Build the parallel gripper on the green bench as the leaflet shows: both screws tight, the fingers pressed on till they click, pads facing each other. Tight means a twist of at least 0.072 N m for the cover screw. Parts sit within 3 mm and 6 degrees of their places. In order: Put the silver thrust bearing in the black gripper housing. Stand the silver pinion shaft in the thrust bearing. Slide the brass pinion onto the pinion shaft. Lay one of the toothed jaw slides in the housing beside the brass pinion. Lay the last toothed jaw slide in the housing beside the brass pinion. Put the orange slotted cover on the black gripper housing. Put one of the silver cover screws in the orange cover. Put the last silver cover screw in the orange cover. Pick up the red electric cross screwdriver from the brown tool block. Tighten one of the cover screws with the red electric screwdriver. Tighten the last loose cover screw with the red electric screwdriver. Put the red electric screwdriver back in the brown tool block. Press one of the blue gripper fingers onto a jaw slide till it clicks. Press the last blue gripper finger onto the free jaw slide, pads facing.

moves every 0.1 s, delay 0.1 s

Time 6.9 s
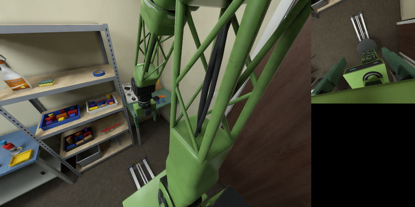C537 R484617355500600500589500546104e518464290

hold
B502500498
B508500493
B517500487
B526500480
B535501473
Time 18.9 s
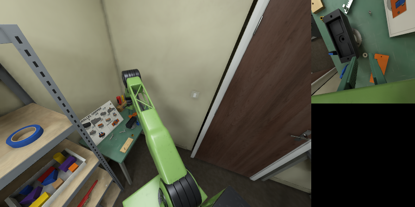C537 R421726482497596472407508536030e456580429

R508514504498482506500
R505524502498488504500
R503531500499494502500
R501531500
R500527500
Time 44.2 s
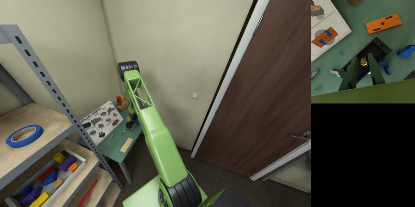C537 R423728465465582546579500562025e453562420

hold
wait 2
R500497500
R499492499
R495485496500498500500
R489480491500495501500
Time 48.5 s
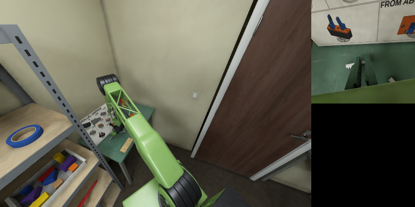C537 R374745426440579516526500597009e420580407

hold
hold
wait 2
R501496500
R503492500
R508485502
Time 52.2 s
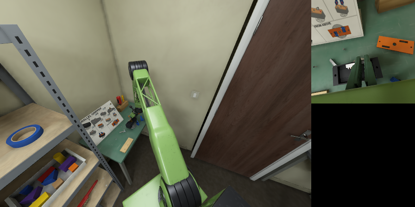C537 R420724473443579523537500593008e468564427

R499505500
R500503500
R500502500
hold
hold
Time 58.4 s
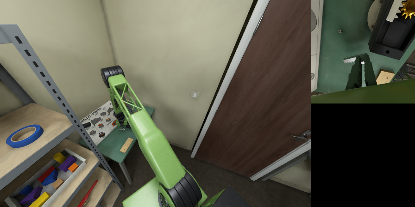C537 R408736439500600500600500509008e431564408

R501480501500527500500
R500479501500527500500
R500480501500527501500
R501480502501528501500
R501480501501528501500
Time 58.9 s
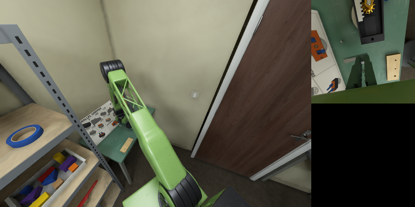C537 R409725440499600502591502458008e434555404

R501481501500528501500
R503482503500528501500
R507488505500528501500
R510492507499529500500
R513497509499530500500
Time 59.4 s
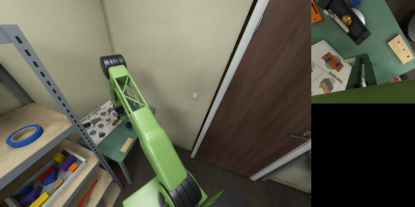C537 R412717442498600502557503418008e438548403

R515500511499530500500
R517501511499530500500
R518501511499531500500
R517502511499531500500
R517502511499530500500
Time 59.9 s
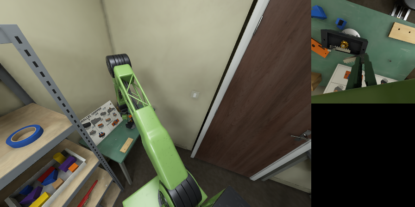C537 R420718448499600501502501400008e445549407

R516504510499527499500
R513506508500524499500
R509510506500518500500
R506512505500511500500
R503511502500505500500
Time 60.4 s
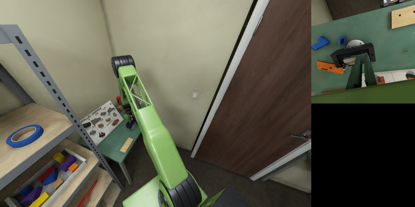C537 R427722452500600500464500407008e449553412

R500507500
R500503500
hold
hold
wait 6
R500502500
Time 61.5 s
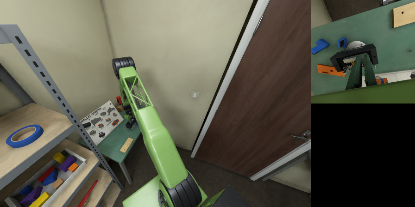C537 R427724452500600500463500407008e449554413

R501504500
R501506499
R501506499
R500506500
R500507500500500499500
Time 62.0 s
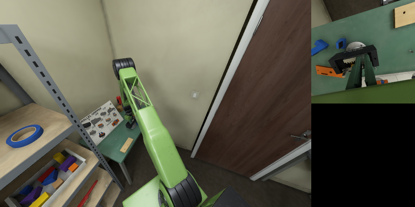C537 R427727452500600500463500407008e448556414

R500506500
R500504500
hold
hold
R500500500500500500514
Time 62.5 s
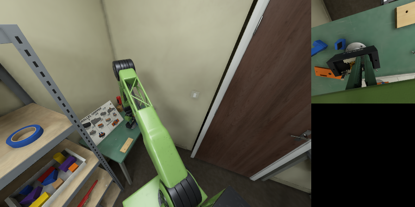C537 R427729452501600500463500407008e448558415

R500500500500500500507
hold
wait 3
R500497499
R500493500
R500486503500497500500
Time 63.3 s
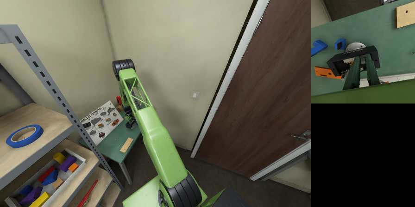C537 R427728452501600500463500407016e448557414

R500481508500494500509
R499480519501488500500
R498483532501483501516
R497490546501478501500
R498497556502475500511
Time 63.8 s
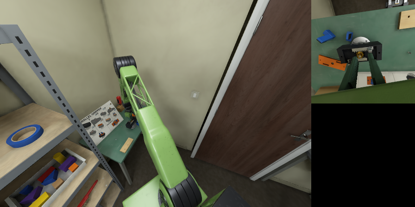C537 R427719462500600501483501401034e453554415

R497502559502474500500
R497506558502474500512
R497515554501474500500
R497526548500473499511
R498536542499473499500
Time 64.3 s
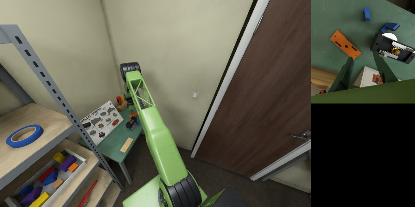C537 R425723493499600502532502405055e456572426

R499541536499475499506
R499539527499480500500
R498532518500486500500
R499521510500492500500
R500511504
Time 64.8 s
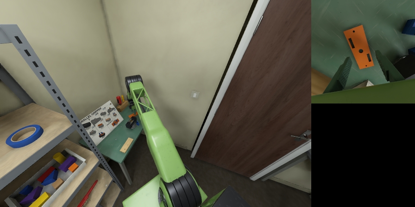C537 R424741508500600500564500424066e456595434

R500504502
hold
hold
hold
hold
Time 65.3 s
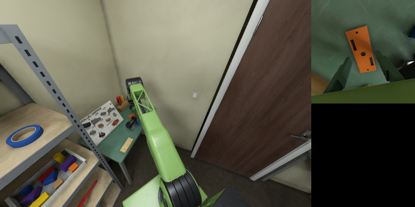C537 R424743508500600500565500424066e456596435

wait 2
R500502499
R500505500
R500509500
R500511500
R499512500
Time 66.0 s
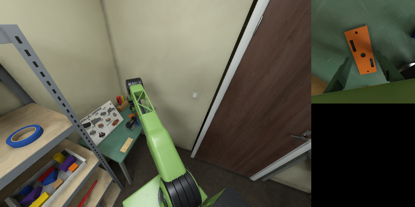C537 R424746508500600500565500424066e456599435

R499512500
R500509500
R500505500
R500502500
hold
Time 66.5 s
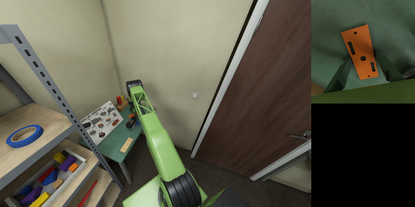C537 R424750508500600500565500424066e455603436

R500501500500500500483
hold
hold
hold
hold
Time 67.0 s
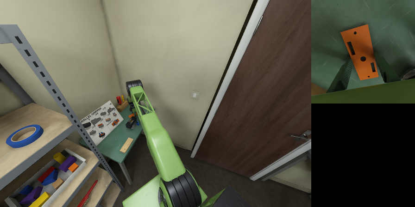C537 R424751508500600500565500424057e455603436

hold
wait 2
R500496500
R500490500500499500500
R500479497501498500500
R501468494501497500500
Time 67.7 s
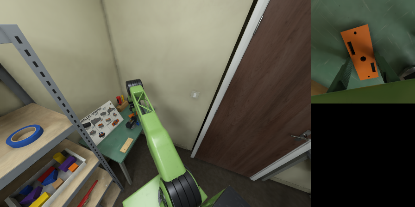C537 R424746508500600500566500425057e456599435

R501454489502494501500
R502447484503491501500
R503445477503488501500
R504450470502487501500
R506464460501487500500
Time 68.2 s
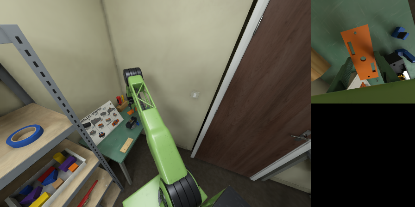C537 R426720498497600505579506438057e458569425

R507478450499486499500
R508494443497486498500
R509506442496487498500
R508513452496489498500
R505515467497492498500
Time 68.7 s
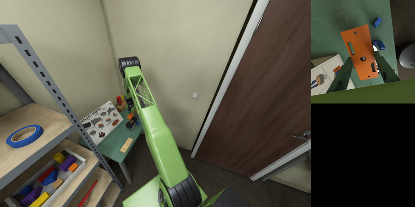C537 R430717470499600502591502459057e456554417

R503512482498496499500
R501508493
R501503499499500500500
hold
hold
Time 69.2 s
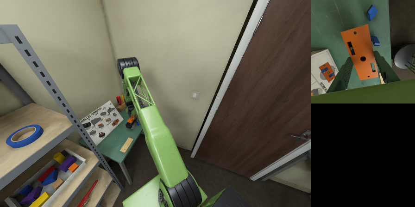C537 R431721465500600499593500462057e455556417

hold
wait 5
R497500498
R494500495
R490500493
R489500492
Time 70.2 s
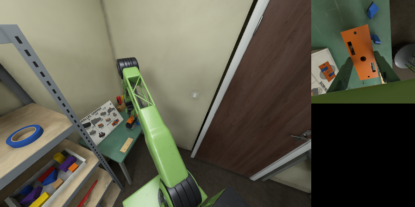C537 R428721463500600500593500462057e453556416

R491501494
R495503497
R499505499
R500506500
R500506500
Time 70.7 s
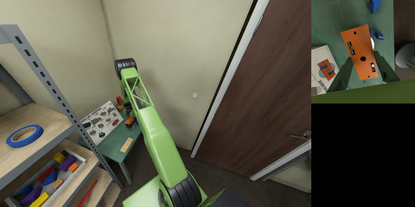C537 R426724462500600499593500462057e450557416

R500506500
R500506500
R500505500
R500505500
R500506500
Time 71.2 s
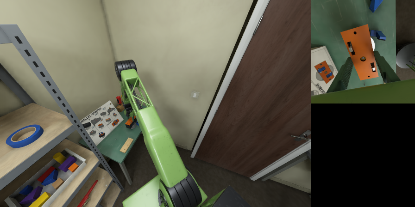C537 R426727462500600499593500462057e450560417

R500505500
R500503500
R500501500
hold
hold
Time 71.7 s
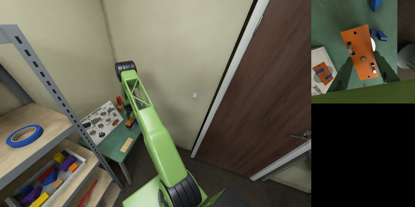C537 R426729462500600500593500462057e449561417

hold
R501500500500501500514
R501500500500501500508
R500500500500500500500
hold
hold
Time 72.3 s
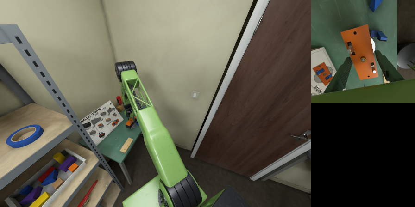C537 R426729462500600500592500462065e450561418

hold
R500496500
R500491500500499500500
R498482499501496500500
R495476499501492500488
R484475498501485501500
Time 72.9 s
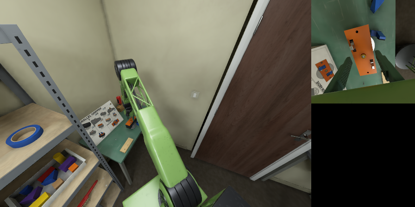C537 R425722461500600501595501468065e450556415

R473480497502478501478
R461490495502472500500
R455501493502469500489
R459517494501469500500
R466529495500470499488
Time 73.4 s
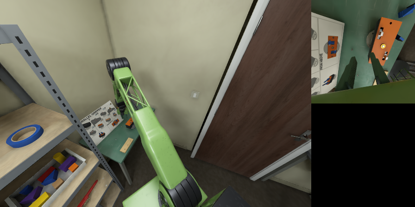C537 R405719459498600503598501518033e439556408

R473540495499472499500
R479546496499474499492
R486543497499478499500
R490535498499484499500
R494523498499491500500
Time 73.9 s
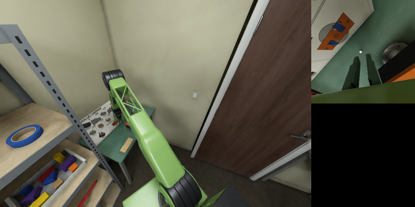C537 R395741457500600500581500559018e428576411

R497513499500496500500
hold
R500501500
hold
R500500500
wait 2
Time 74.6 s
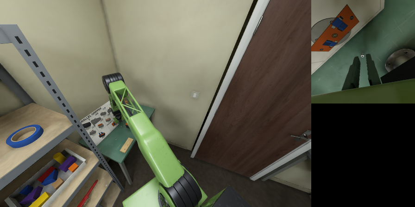C537 R394744457500600500579500561018e427579412

hold
R500503500
R500506500
R499511500
R499513499
R499512499
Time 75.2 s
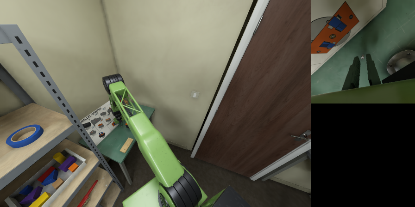C537 R394748456500600500579500561018e426583413

R499508500
hold
hold
R500500500500500500482
hold
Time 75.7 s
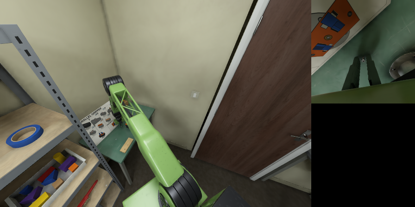C537 R394751456500600500579500561017e425585413

hold
hold
hold
hold
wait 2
R500496500
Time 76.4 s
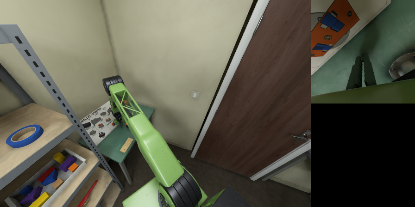C537 R394751456500600500579500561007e425585413

R500492500
R503483499
R506475497
R512464495
R518456493
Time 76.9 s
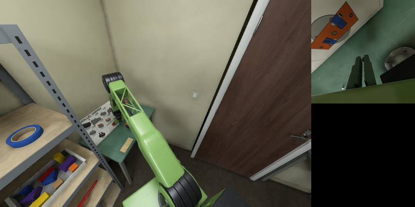C537 R396739455500600500579500561007e428574411

R526454491
R531458489
R535473487
R536488485
R531502488
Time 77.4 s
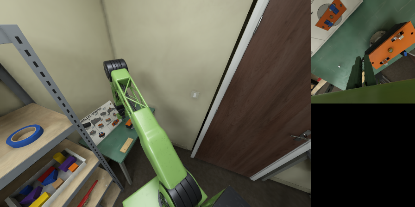C537 R413722449500600500579500561007e440554408

R523509491
R513510495
R505506499
R501502500
R500501500
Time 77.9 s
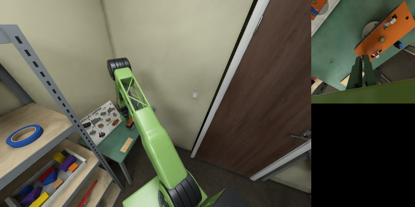C537 R420725446500600500579500561007e442555410

hold
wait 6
R500501500499500501500
R499503500499500502500
R499505501499500502500
R499506500
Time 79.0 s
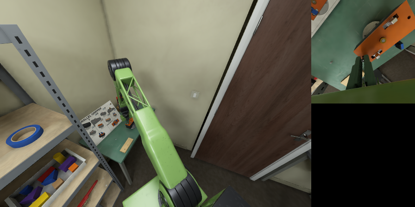C537 R419727447498600499579502561007e443556411

R500506500
R500506500
R500504500
R500503500
hold
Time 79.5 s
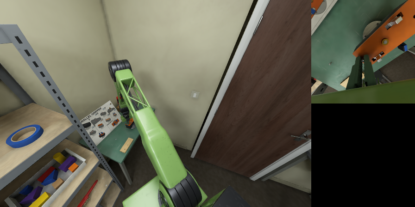C537 R419729447498600498579503561008e442558412

hold
R500500500500500500515
R500500500500500500507
hold
hold
